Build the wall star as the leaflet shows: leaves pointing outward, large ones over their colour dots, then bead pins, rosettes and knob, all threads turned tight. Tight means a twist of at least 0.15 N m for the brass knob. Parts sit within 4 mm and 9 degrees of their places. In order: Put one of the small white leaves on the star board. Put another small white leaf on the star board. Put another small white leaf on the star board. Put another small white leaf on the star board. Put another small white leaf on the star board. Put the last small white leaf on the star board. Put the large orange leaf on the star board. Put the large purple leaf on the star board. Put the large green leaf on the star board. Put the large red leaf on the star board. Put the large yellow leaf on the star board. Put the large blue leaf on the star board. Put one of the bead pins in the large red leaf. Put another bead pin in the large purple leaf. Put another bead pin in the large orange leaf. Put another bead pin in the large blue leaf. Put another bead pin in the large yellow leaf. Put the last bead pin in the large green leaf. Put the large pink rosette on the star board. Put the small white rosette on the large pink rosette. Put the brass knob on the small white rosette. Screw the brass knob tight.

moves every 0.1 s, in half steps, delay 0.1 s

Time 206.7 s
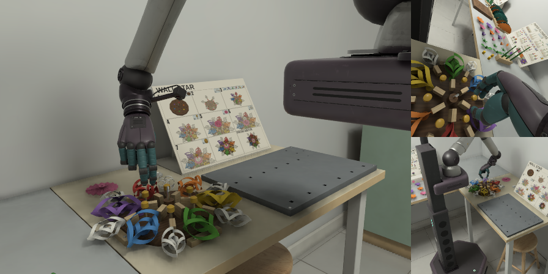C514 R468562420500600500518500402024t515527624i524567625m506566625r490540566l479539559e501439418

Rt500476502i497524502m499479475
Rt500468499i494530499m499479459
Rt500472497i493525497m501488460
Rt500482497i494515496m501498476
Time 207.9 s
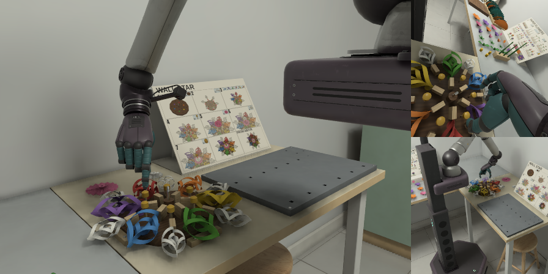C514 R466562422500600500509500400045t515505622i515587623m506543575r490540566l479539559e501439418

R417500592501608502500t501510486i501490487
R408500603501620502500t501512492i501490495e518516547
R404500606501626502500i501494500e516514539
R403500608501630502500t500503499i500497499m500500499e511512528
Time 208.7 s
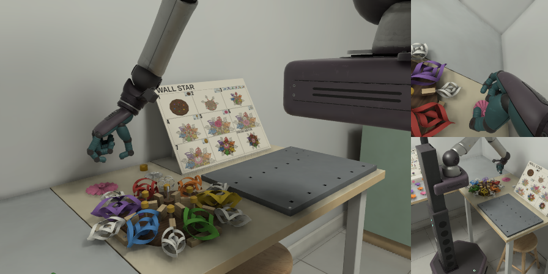C514 R438563452501600500409501459019t516522606i517569607m506543574r490540566l479539559e504444428

R427532583502600501500t501503499i501496499m500500499r500500499l500501499
R448554557503572503500t501501500i500500501m500500501r500500501l500501500
R469574534503544503500t500503500i500498500m500501500r500501500
R486574515t500499501i500501501m500500501r500500501l500500501
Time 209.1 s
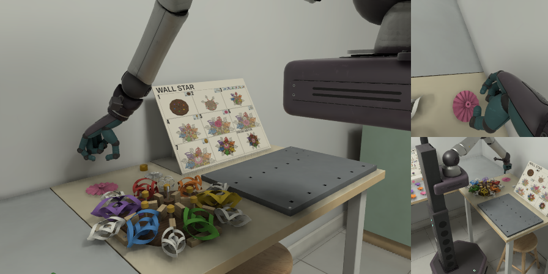C514 R427569465501600499400501509016t517524606i517568607m506543574r490540566l479539559e499451425

R495560506t500501500
R501536502i500501500
hold
hold
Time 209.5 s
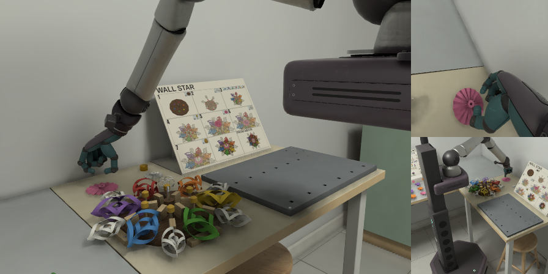C514 R425578466500600500401500515015t517526606i517568608m506543574r490540566l478539560e498460426

hold
hold
R502502499
R502506499
R502518499
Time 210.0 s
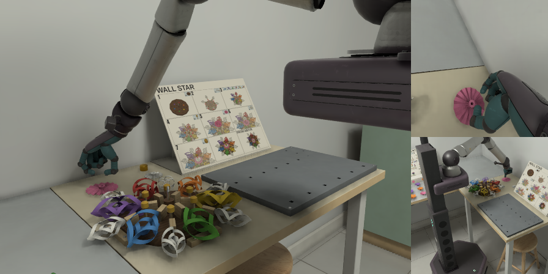C514 R425578466500600500401500515015t517526606i517569608m506543574r490540566l478539560e498461426

R502530501
R502540501
R502542501
R502534499
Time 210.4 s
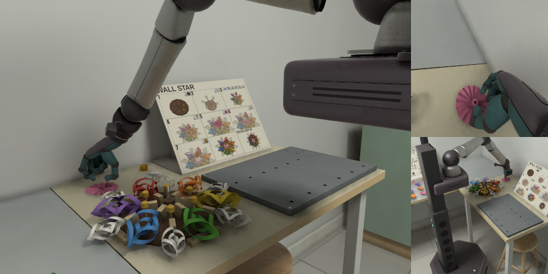C514 R425583466500600500401500515015t517526606i517569608m506543574r490540566l478539560e497465427

R504522499t500505500i500495500
R502510499
Ri500495500
Ri501495500
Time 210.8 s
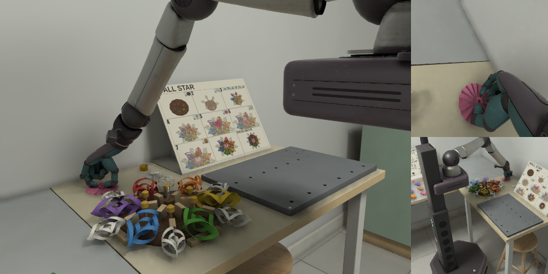C514 R425587466500600500401500515009t517530606i517565608m506543574r490540566l478539560e497469427

Ri501495500
Rt501501500i501495500
Rt500503500i500495500
Rt500504500i500495500
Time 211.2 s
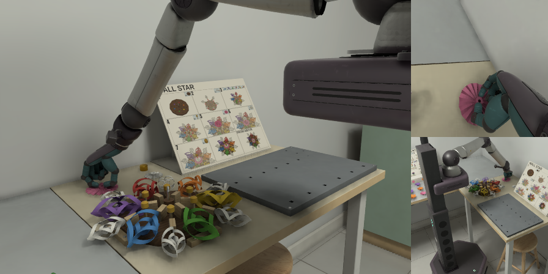C514 R425587466500600500401500515005t518531606i518559608m506543574r490540566l478539560e497469427

Rt500500499i500498499
R504500499t501503498i501496497m500501498r500500498l501500499
Rt501507496i502493495m500500497r500500497l501500497
Rm500500497
R504498499m500500497r500500497l501500497
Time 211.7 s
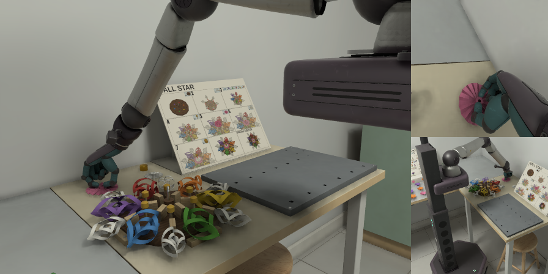C514 R425587466500600500401500515004t518532606i519559608m506544573r490540565l479539558e497469427

R502490499i501492495m500500497r500500497l501500498
R502476499m500500497r500500497l500500498
R502444499m500500497r500500497l500500498
R506412498e504426486
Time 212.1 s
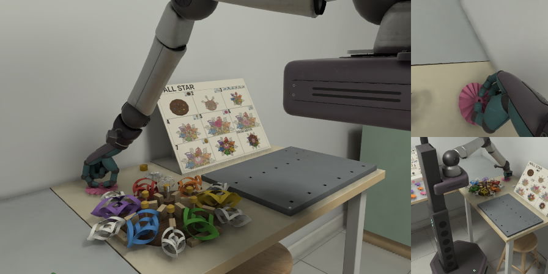C514 R425586466500600500401500515004t518532607i519559608m506543569r490540561l479539555e497468427

R514388490500498500500m500500497r500501497l500501498e511398482
R529386479500494500500e521388485
R559410453500488500500i501492496m500500497l500501498e535384498
R588440430500482500500m500501498r499501498e548392515
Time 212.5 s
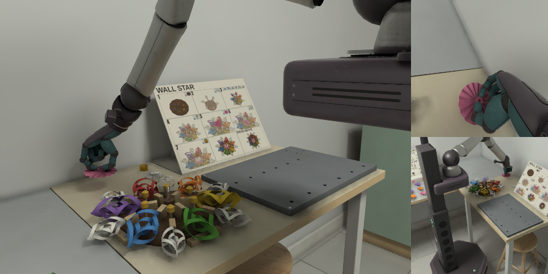C514 R427570465500600500401500513004t518532607i519559608m506543565r490541558l479540553e500450425

R612470408499478498500
R625486394499476498500
R633494387499474498500m500501499r500502499l500501499
R635498385499472498500
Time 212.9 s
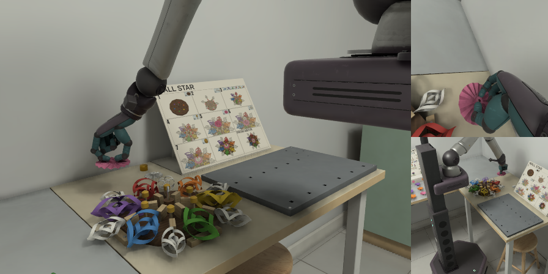C514 R441565454500600501400500504005t518532607i518559608m506544563r490541556l478541552e507438428

R637500386500472500500
R635502386500474500500e503460461
R629508395500476500500e495476462
R617512404498478501500e490490467
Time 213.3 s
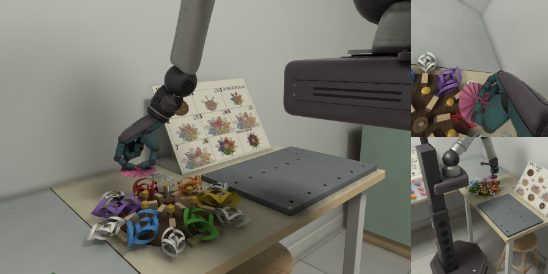C514 R463565434500600501401500488005t518532607i518559608m506545563r490543556l478542551e510428422

R591514429498482499500
R561508453
R534504473499494498500
hold
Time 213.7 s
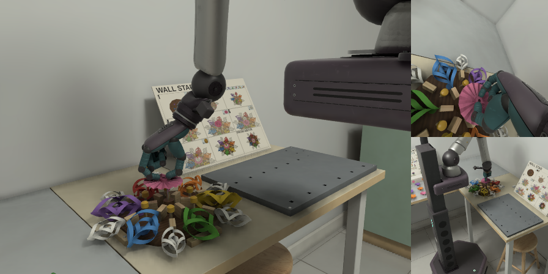C514 R477566423500600500402500479005t518532607i518559608m506545563r490543556l478542551e509428419

R507500496500498500500
R504498499
hold
hold
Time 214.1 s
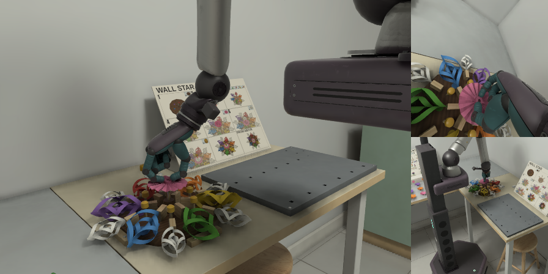C514 R478567422500600500402500478005t518532607i518559608m506545563r490543556l478542551e508428419

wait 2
R502502501
R502506501
R502512501t499507496
R502514501
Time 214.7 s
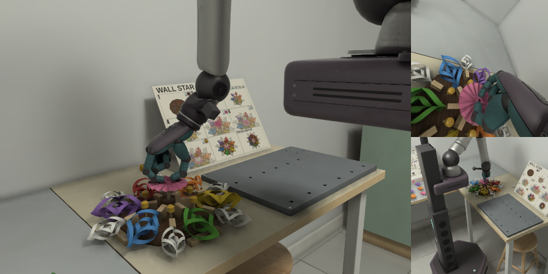C514 R478567422500600500402500478005t518532607i518559608m506545563r490543556l478542551e508428420

R502514499
R502510499
R504506499
hold
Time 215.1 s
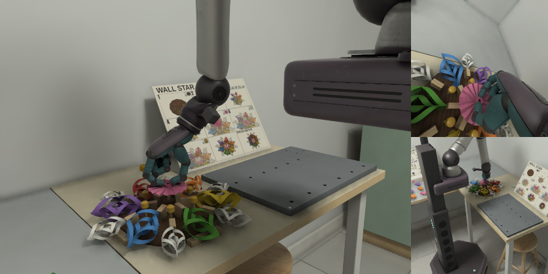C514 R478569422500600500402500478005t517532607i518559608m506545563r490543556l478542551e507431420

hold
hold
R502502499
R502504499
R502512499
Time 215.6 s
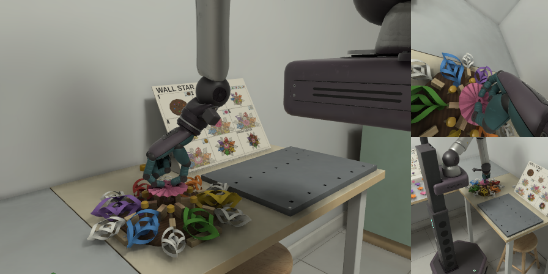C514 R478570422500600500402500478005t517532607i518559608m506545563r490543556l478542551e507431420

R502522499
R504528499
R502530501
R502524501
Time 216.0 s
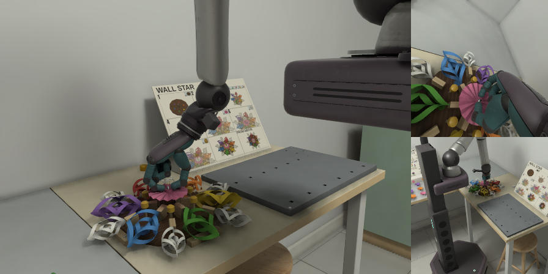C514 R478573422500600500402500478005t517532607i518559608m506545563r490543556l478542551e505435421

R502516501t499505498i501494497
R502508499t500502499i501498499
Rt500499500i500501500
Rt500496500i499503500
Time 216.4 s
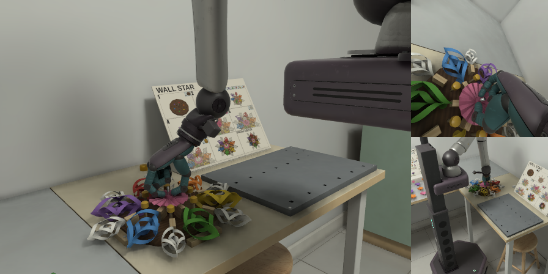C514 R478576422500600500402500478005t517532607i518559608m506545563r490543556l478542551e504437421

Rt500494501i499506500
Rt500495500i499508500m500499505r500498504l500499504
Rm500498507r500499504l500499503
Ri500503499m500499508r500498507l501498506
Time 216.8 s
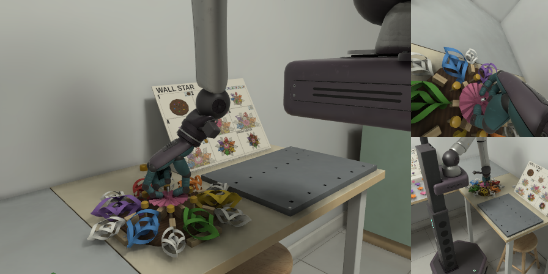C514 R478576422500600500402500478014t517526607i517566608m506544565r490542558l478541553e504437421

Rt500499499m500500506l500499503
R504488501m500500504r500500504l500500503
R504472501m500500503r500500502l500500502
R503446503r500500502
